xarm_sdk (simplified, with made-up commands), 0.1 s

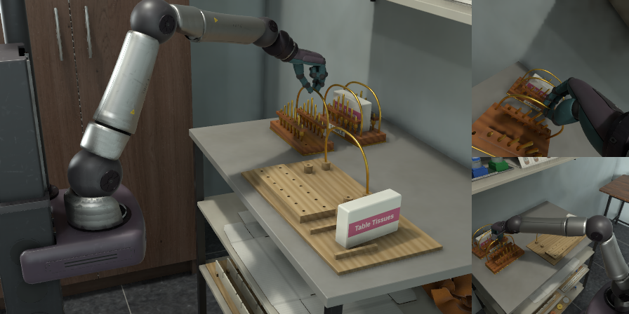R 696 250 152, 26 -1 -97, 96 8 26, 2, tips 16 37 124, 24 55 125, 7 54 125, -10 43 56, -22 42 51. Base. Camera -50 -1225 668, 30 86 -41, 94 -33 0
arm.set_servo_cartesian([696.2, 249.6, 152.0, 164.9, 1.5, 94.3])
arm.set_gripper_position(18)
arm.move_thumb(15.5, 37.1, 124.3)
arm.move_index(23.6, 54.5, 125.1)
arm.move_middle(6.5, 53.7, 125.0)
arm.move_ring(-9.8, 42.6, 56.0)
arm.move_little(-21.9, 41.7, 50.7)
base.move(0.0, 0.0, 0.0)

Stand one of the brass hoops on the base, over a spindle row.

arm.set_servo_cartesian([696.5, 249.4, 146.8, 164.9, 1.5, 94.2])
arm.set_gripper_position(37)
arm.move_thumb(15.5, 34.5, 124.3)
arm.move_index(23.7, 56.5, 125.1)
arm.move_middle(6.5, 55.7, 125.1)
arm.move_ring(-9.9, 42.0, 56.3)
arm.move_little(-21.4, 41.3, 50.9)
